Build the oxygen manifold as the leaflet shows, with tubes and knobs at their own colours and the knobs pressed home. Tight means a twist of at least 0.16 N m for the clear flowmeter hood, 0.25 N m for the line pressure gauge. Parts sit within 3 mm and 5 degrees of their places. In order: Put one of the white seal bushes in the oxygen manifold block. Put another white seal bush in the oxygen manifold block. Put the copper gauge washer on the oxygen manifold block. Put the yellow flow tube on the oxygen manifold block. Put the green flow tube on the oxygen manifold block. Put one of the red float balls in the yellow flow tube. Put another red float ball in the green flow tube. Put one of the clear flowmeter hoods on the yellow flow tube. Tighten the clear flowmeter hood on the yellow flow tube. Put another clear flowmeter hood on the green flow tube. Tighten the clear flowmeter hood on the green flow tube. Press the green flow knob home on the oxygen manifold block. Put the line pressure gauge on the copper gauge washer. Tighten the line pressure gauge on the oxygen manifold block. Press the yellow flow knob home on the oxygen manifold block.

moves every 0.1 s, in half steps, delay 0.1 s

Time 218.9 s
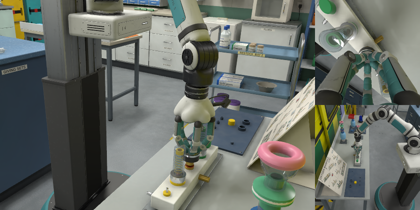C522 R527603431500600500442500419012t500486646i514496646m508512647r492512647l486495646e492465490

R499510504500610500500i500499501
R498510503500610500500
R498510503500610500500t500497501l499500501
R498510503500608500500r499499500
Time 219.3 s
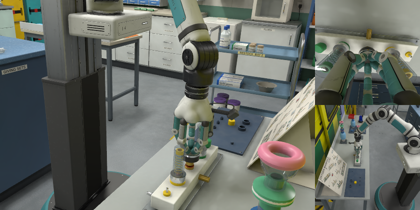C522 R527603431500600500401500486013t500486646i514496647m508512646r492512647l486495646e492465490

R498510503500608500500i501499501
R498508503500602500500m501500501
R498500503500566500500r498499500
R498492503500526500500
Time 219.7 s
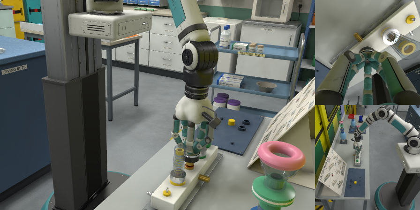C522 R527603431500600500420500560013t500485646i513495647m508512647r492512646l486496647e492465490

R499490502
Rt500501499i500500499m500500499r501500500l500500499
hold
hold
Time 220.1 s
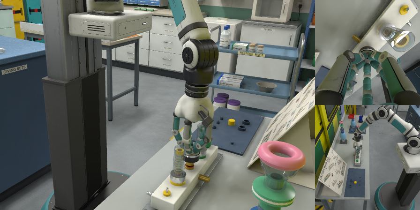C522 R527602431500600500427500568015t500484647i514495647m509512647r491511646l486495647e491464490

R499498502500458500500t500501500
R499498502500414500500
R499498502500398500500
R499498502500398500500
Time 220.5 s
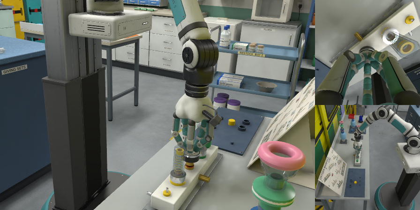C522 R527602431500600500410500543013t500485646i514495646m509512646r492511646l486495646e491464490

R499498502500398500500
R499498502501396498500
R499498502501396498500
R499498502500398500500
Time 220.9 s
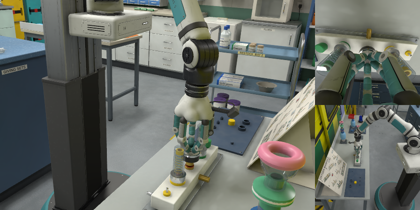C522 R527602431500600500409500459013t500486646i514495646m509512646r492511646l486495646e491464490

R498498503500398500500
R498498503500398500500
R499498502500398500500
R499498502500396500500
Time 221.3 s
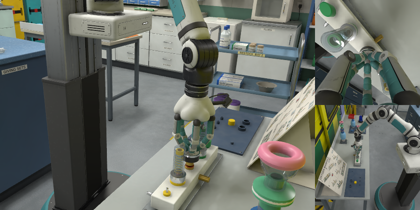C522 R527602431500600500454500411013t500486646i514495646m509512646r492511646l486495646e491464490

R499498502500396500500
R499498502500398500500
R499498502500396500500
R499498502500394500500
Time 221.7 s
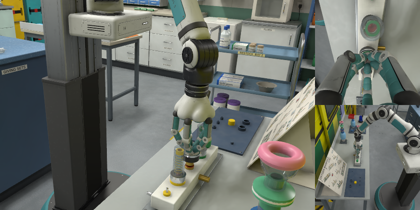C522 R527602431500600500528500404013t500486646i514495646m509512646r492511646l486495646e491464490

R499498502500394500500
R499498502500392500500
R499498502500392500500
R499498502500392500500
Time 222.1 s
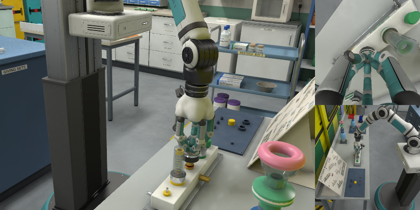C522 R527602431500600500588500453013t500486646i514495646m509512646r492511646l486495646e491464490

R499498502500392500500
R499498502500392500500
R499498502500392500500
R499498502500392500500
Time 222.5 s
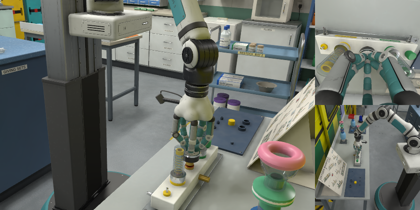C522 R527602431500600500595500531013t500486646i514495646m509512646r492511646l486495646e491464490

R499498502500392500500
R499498502500392500500
R498502503500410500500
R498512503500450500500
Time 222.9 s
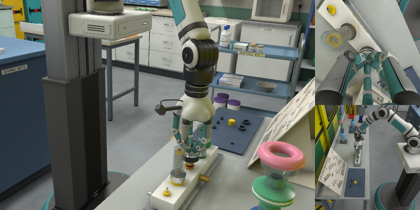C522 R527602431500600500543500590013t500486646i514495646m509512646r492511646l486495646e491464490

R499516502500502500500
R499508502500556500500
R499508502500594500500l500500501
R499508502500608500500i500501501m499500501r499500501
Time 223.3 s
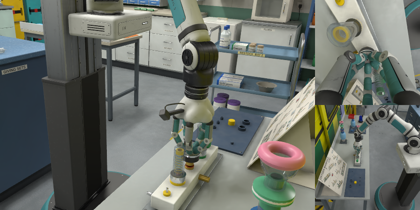C522 R527603431500600500539500592013t500486646i514495646m509512646r493512646l486495646e492465490

R499508502500610500500t500499501r498500501
R498508503500610500500
R499510502500612500500
R499510502500612500500
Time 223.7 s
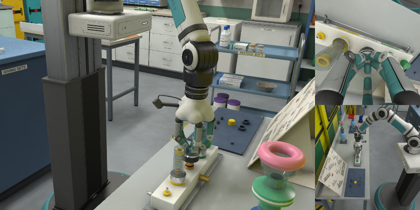C522 R527603431500600500593500537012t500486647i513495647m509511647r492511647l486496647e492465490

R499510502500610500500r498501500
R496510502500610500500
R496510502500612500500t500499500i501502500
R496510502500612500500r501500500
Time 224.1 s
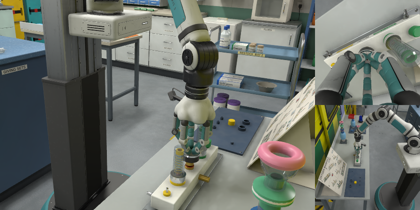C522 R527603431500600500591500458013t500486647i513495647m509511647r491512647l486496647e492465490

R496510502500610500500
R498510503500608500500
R497510505502606501500
R497510505502606501500m498502500
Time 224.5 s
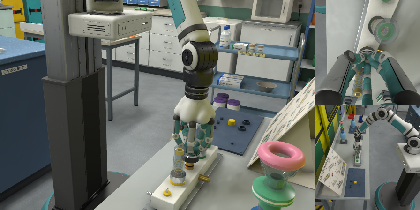C522 R527603431500600499524499403013t500485646i513496646m509511647r491512647l486496647e492465490

R497510505500606500500
R497510505500604500500
R498510503501604498500
R498510503501606498500t500499501i501500501
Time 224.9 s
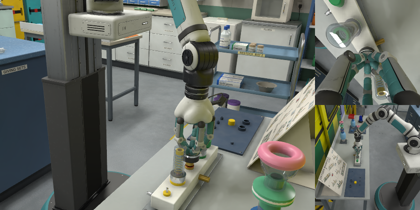C522 R527603431500600500450500413013t500486646i514496646m508512646r492512646l486496646e492465490

R498510503500606500500
R498510503500606500500
R498510503500606500500m500501501
R498510503500606500500i501499501l500498501
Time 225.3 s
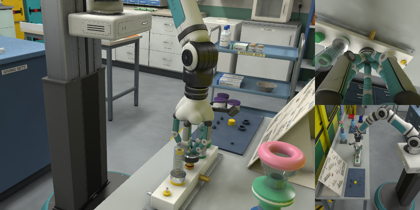C522 R527603431500600500407500463013t500486646i514496647m507512646r492512646l486496646e492465490

R498510503502606501500m501501501
R499510504502606501500
R498510503500604500500
R498504503500578500500l499497501
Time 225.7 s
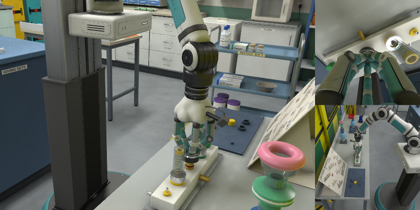C522 R527603431500600500408500539013t500486647i513496647m508512647r492512646l487497647e492465489

R498494503500538500500
R498490503500512500500m501501500
Ri501500500l499500500
Ri500500499l500501499
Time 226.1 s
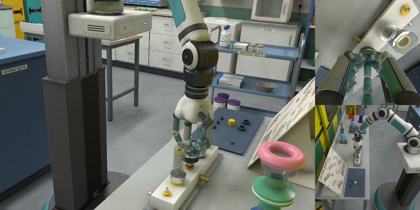C522 R527602431500600500427500568014t500485647i514495647m509512647r492512646l486494647e491464490

Rt500501499m500499500
Rl500501500
R500498500500474500500
R499498502500432500500
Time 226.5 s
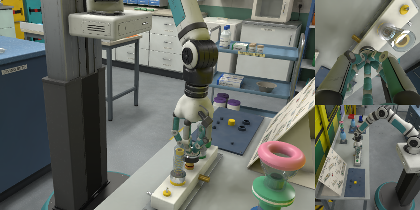C522 R527602431500600500425500567013t500486646i514495646m509512647r492512646l486495647e491464490

R499498502500406500500
R499498502500398500500
R499498502500396500500
R499498502500398500500
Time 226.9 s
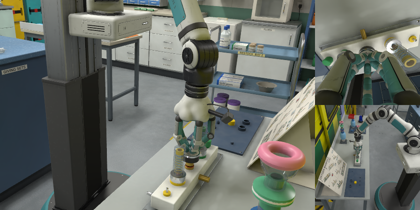C522 R527602431500600500400500504013t500486646i514495646m509511647r492512646l486495647e491464490

R499498502500398500500
R499498502500396500500
R499498502500396500500
R499498502501398498500
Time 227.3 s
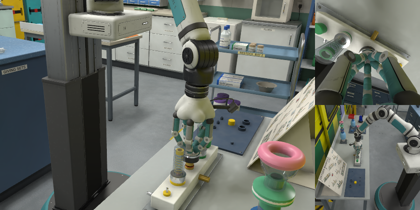C522 R527602431500600500432500426013t500486646i514495646m509511647r492512646l486495647e491464490

R499498502501398498500
R499498502500398500500
R498498503500398500500
R498498503500396500500
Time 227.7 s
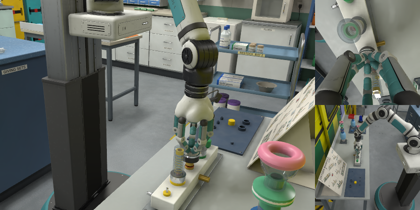C522 R527602431500600500492500400013t500486646i514495646m509511647r492512646l486495647e491464490

R499498502500396500500
R499498502500396500500
R499498502500394500500
R499498502500392500500
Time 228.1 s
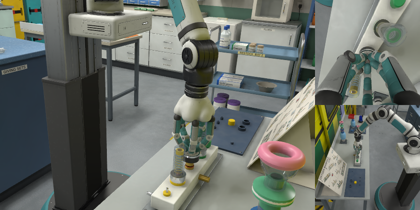C522 R527602431500600500564500423013t500486646i514495646m509511647r492512646l486495647e491464490

R499498502500392500500
R499498502500392500500
R499498502500392500500
R499498502500392500500
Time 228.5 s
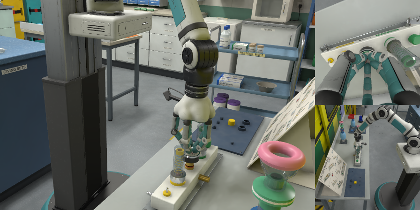C522 R527602431500600500600500494013t500486646i514495646m509511647r492512646l486495647e491464490

R499498502500392500500
R499498502500392500500
R499498502500392500500
R499498502500392500500
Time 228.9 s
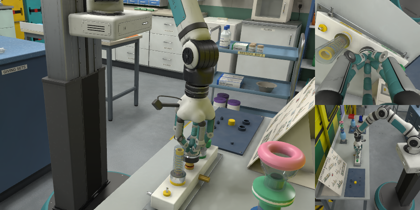C522 R527602431499600500574500568013t500486646i514495646m509511647r492512646l486495647e491464490

R498500503500398500500
R498508503500432497500
R499514502500478497500
R499512502500536500500
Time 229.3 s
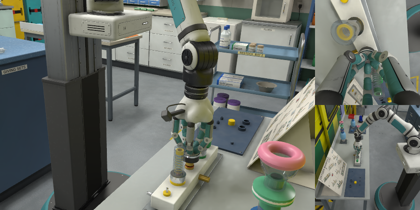C522 R527603431500600500523500597013t500486646i514495646m509511647r492512646l487496647e491464490

R499510502500584500500
R499510502500606500500m499501500
R499510502500610500500
R499508502502610501500t500499501
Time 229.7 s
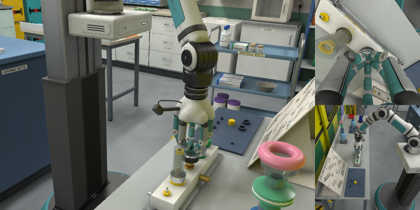C522 R527603431500600500573500568012t500486646i514495646m509511646r492512646l487496646e491465489

R498508503502610501500i500501501m498502501r499500501
R498508503500612500500r498500501
R498510503500612500500l499498501
R496510502500610500500
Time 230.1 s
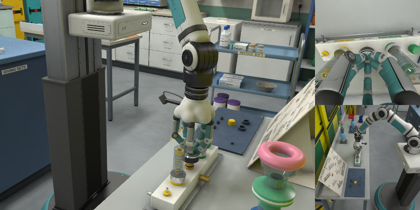C522 R527603431500600500600500495012t500486646i513495647m508511646r492512647l487496646e492465490

R496510502500610500500
R496510502500610500500
R498510503502612501500m500502501
R498510503502610501500t500498501r498500501l499498501
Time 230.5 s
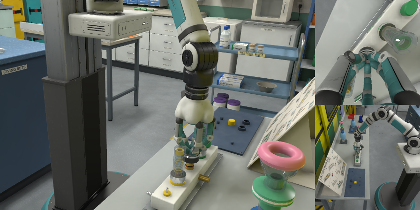C522 R527603431500600500566500425012t500486646i513495647m508511647r492512647l487496647e492465490

R498510503500606500500m500503501
R497510505500606500500
R497510505500606500500m501503501
R497510505500606500500
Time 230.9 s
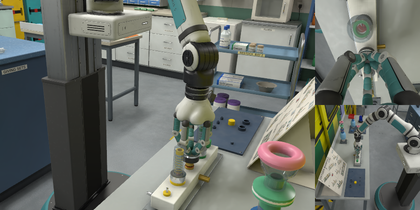C522 R527603431500600500493500400012t500486647i513495647m508512647r492512647l486496647e492465489

R497510505500606500500i502501501r497500501l498497501
R497510505501606498500
R497510505501606498500
R497510505500606500500t500497501
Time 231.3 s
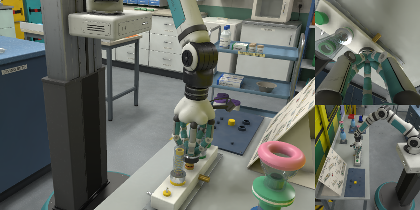C522 R527604431500600500426500433013t500486647i513495647m508512647r492512647l486496647e492465489

R499510504502604501500m502502501
R499510504500604500500
R499510504500606500500r497500500
R499510504500606500500
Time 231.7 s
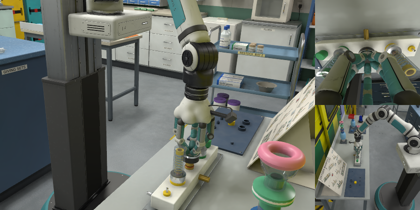C522 R527604431500600499400500503013t500485646i513496647m508513647r492512647l486495647e492465489

R499510504500606500500t500498501i503501500m502501500
R498506503500594500500l498498501
R498498503501554498500m501500501r499501501
R498490503501520498500i502500501
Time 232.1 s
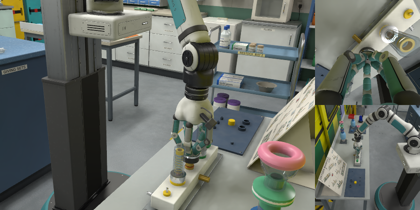C522 R527604431500600500425500567015t500485647i515497646m510513647r490511646l486495647e492465490

Ri499499500m499499500r501501500
Rt500501500r502500500l501501500
hold
Rt500502499i499500500l501502499
R499498502500486500500i499500500
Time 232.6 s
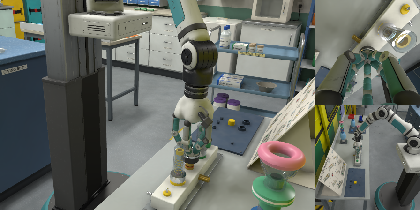C522 R527603431500600500427500568015t500485647i515496647m509512647r491512647l485494647e491464490

R499498502500448500500
R499498502500414500500
R499498502500400500500
R499498502500398500500
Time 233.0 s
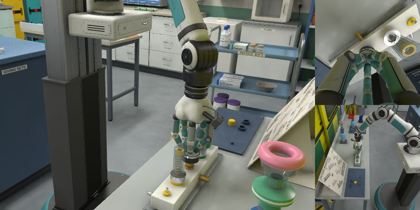C522 R527603431500600500408500539014t500486646i514496647m509512647r491512647l486496646e491464490

R499498502500398500500
R499498502498398499500
R499498502498398499500
R499498502500398500500
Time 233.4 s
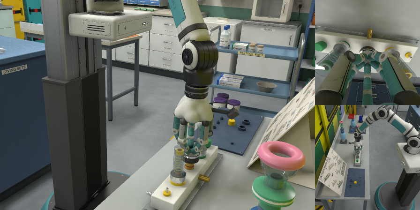C522 R527603431500600500406500465014t500486646i514496647m509512647r491512647l486496646e491464490

R499498502500396500500
R499498502500396500500
R499498502500398500500
R499498502500398500500
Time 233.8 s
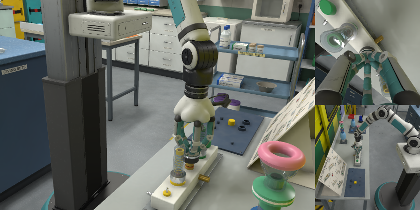C522 R527603431500600500457500410014t500486646i514496647m509512647r491512647l486496646e491464490

R499498502500398500500
R499498502500396500500
R499498502500396500500
R499498502500394500500
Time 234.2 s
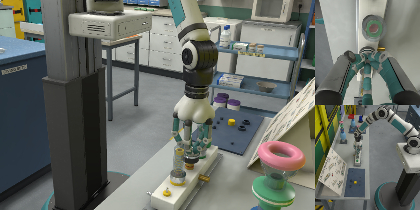C522 R527603431500600500532500405014t500486646i514496647m509512647r491512647l486496646e491464490

R499498502500392500500
R499498502500392500500
R498498503500392500500
R498498503500392500500
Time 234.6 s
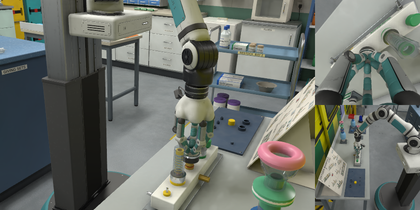C522 R527603431500600500590500457014t500486646i514496647m509512647r491512647l486496646e491464490

R499498502500392500500
R499498502500392500500
R499498502500392500500
R499498502500392500500
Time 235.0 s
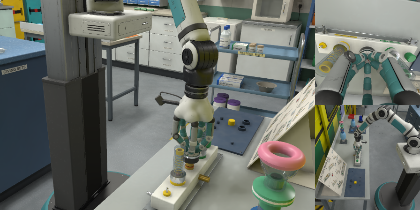C522 R527603431500600500594500535014t500486646i514496647m509512647r491512647l486496646e491464490

R499498502498392499500
R499498502498392499500
R499504502500416500500
R499514502500460500500
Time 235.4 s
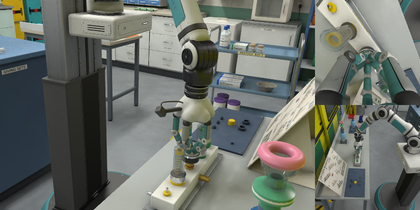C522 R527603431500600500539500592014t500486646i514496647m509512647r491512647l486496646e491464490

R499518502500514500500
R499514502500566500500
R499514502500598500500m499500500
R499514502500610500500
